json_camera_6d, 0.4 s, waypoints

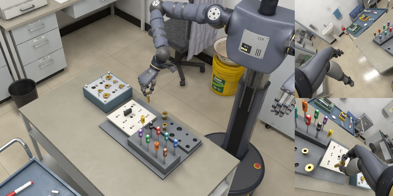R 3 -25 1644, 0 73 69, -80 41 -43, 7, tips 15 31 124, 15 61 126, 6 45 63, -10 42 56, -22 41 51. L 493 16 1151, 0 72 69, 75 -46 48, 96, tips 15 12 123, 21 -106 124, 4 -106 125, -13 -107 122, -28 -104 102. Base. Camera 2143, 0 -73 -69
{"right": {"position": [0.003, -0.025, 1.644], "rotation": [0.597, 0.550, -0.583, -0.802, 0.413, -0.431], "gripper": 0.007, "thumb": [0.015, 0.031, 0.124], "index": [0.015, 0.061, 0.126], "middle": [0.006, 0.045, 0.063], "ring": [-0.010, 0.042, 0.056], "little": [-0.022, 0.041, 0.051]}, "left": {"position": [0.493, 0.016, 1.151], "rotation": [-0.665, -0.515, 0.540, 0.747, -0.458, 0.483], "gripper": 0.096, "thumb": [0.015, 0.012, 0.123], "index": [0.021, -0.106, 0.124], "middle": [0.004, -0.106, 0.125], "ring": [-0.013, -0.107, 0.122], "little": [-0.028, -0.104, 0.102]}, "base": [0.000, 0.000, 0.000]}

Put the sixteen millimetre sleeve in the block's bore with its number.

{"right": {"position": [-0.125, -0.082, 1.706], "rotation": [0.210, 0.671, -0.711, -0.978, 0.146, -0.151], "gripper": 0.000, "thumb": [0.017, 0.046, 0.120], "index": [0.017, 0.047, 0.121], "middle": [0.006, 0.045, 0.063], "ring": [-0.010, 0.042, 0.056], "little": [-0.022, 0.041, 0.051]}, "left": {"position": [0.493, 0.015, 1.151], "rotation": [-0.665, -0.515, 0.541, 0.747, -0.458, 0.483], "gripper": 0.096, "thumb": [0.015, 0.012, 0.123], "index": [0.021, -0.106, 0.124], "middle": [0.004, -0.106, 0.125], "ring": [-0.013, -0.107, 0.122], "little": [-0.028, -0.104, 0.102]}, "base": [0.000, 0.000, 0.000]}
